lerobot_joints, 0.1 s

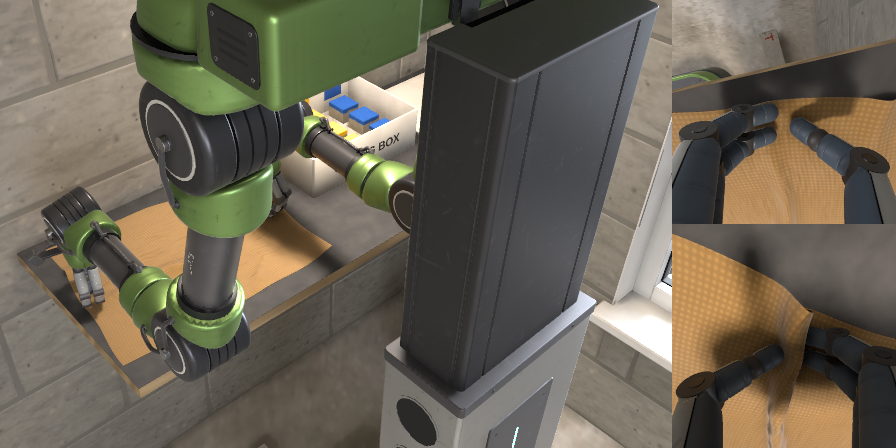R joints -2 9 86 12 -57 160, 583 -190 15, -1 -1 -100, -95 -31 2, 15, tips 0 -9 137, 12 23 143, -12 23 144. L joints 0 8 86 14 -57 159, 584 200 14, -1 0 -100, 95 -30 -1, 10, tips 0 14 142, 12 -13 144, -12 -13 144. Torso joints 694. Base. Camera -479 590 1025, 57 -53 -63, -67 -74 1
{"right_j1.pos": -1.5, "right_j2.pos": 8.6, "right_j3.pos": 85.8, "right_j4.pos": 12.0, "right_j5.pos": -56.9, "right_j6.pos": 160.3, "right_grip.pos": 12, "right_thumb_x.pos": 0.0, "right_thumb_y.pos": -8.8, "right_thumb_z.pos": 136.6, "right_index_x.pos": 11.5, "right_index_y.pos": 22.9, "right_index_z.pos": 143.4, "right_middle_x.pos": -11.5, "right_middle_y.pos": 22.8, "right_middle_z.pos": 143.6, "left_j1.pos": 0.1, "left_j2.pos": 8.4, "left_j3.pos": 85.8, "left_j4.pos": 13.5, "left_j5.pos": -56.7, "left_j6.pos": 158.6, "left_grip.pos": 8, "left_thumb_x.pos": 0.0, "left_thumb_y.pos": 13.8, "left_thumb_z.pos": 142.3, "left_index_x.pos": 11.5, "left_index_y.pos": -13.4, "left_index_z.pos": 143.5, "left_middle_x.pos": -11.5, "left_middle_y.pos": -13.2, "left_middle_z.pos": 143.7, "t1.pos": 694.3, "forward.pos": 0.0, "left.pos": 0.0, "turn_left.pos": 0.0}

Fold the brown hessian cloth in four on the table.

{"right_j1.pos": -1.6, "right_j2.pos": 8.5, "right_j3.pos": 85.8, "right_j4.pos": 12.0, "right_j5.pos": -56.6, "right_j6.pos": 160.3, "right_grip.pos": 0, "right_thumb_x.pos": 0.0, "right_thumb_y.pos": 5.2, "right_thumb_z.pos": 132.6, "right_index_x.pos": 11.5, "right_index_y.pos": 3.9, "right_index_z.pos": 138.4, "right_middle_x.pos": -11.5, "right_middle_y.pos": 2.8, "right_middle_z.pos": 138.5, "left_j1.pos": 0.1, "left_j2.pos": 8.4, "left_j3.pos": 85.7, "left_j4.pos": 13.5, "left_j5.pos": -56.8, "left_j6.pos": 158.6, "left_grip.pos": 11, "left_thumb_x.pos": 0.0, "left_thumb_y.pos": 15.9, "left_thumb_z.pos": 145.3, "left_index_x.pos": 11.5, "left_index_y.pos": -14.9, "left_index_z.pos": 146.4, "left_middle_x.pos": -11.5, "left_middle_y.pos": -15.0, "left_middle_z.pos": 146.5, "t1.pos": 694.2, "forward.pos": 0.0, "left.pos": 0.0, "turn_left.pos": 0.0}
